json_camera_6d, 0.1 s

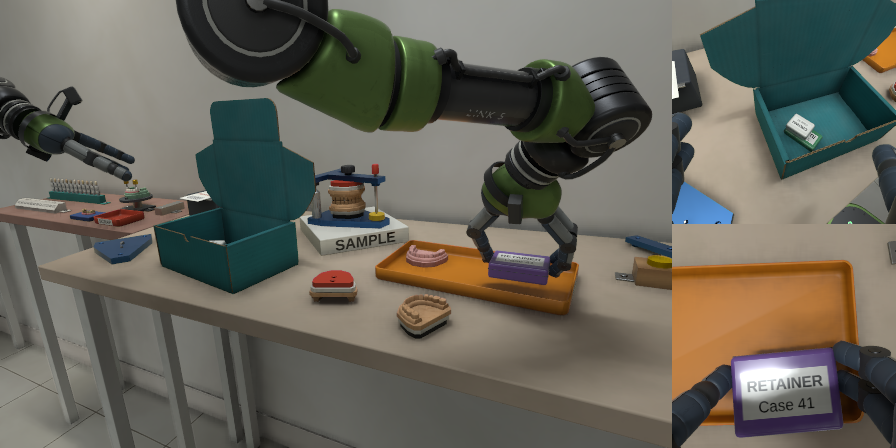R 258 47 598, 27 75 60, 87 8 -49, 69, tips 0 -43 145, 12 43 147, -12 43 146. L -371 -97 743, 78 41 48, 42 24 -88, 126, tips 0 75 145, 12 -74 147, -12 -74 147. Base. Camera 287, -6 -96 -29
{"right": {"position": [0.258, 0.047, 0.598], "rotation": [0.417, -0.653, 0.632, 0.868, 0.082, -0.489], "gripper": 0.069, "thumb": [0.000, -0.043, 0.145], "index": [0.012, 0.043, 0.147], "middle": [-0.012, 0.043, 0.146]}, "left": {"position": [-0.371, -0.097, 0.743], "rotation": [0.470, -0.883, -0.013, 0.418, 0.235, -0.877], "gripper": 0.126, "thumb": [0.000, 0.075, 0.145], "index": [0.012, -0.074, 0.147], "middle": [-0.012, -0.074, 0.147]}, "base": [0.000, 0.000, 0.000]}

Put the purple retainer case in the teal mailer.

{"right": {"position": [0.240, 0.031, 0.597], "rotation": [0.426, -0.623, 0.656, 0.863, 0.063, -0.501], "gripper": 0.055, "thumb": [0.000, -0.032, 0.144], "index": [0.012, 0.033, 0.146], "middle": [-0.012, 0.032, 0.146]}, "left": {"position": [-0.371, -0.097, 0.743], "rotation": [0.469, -0.883, -0.014, 0.418, 0.236, -0.877], "gripper": 0.126, "thumb": [0.000, 0.075, 0.145], "index": [0.012, -0.074, 0.147], "middle": [-0.012, -0.074, 0.147]}, "base": [0.000, 0.000, 0.000]}
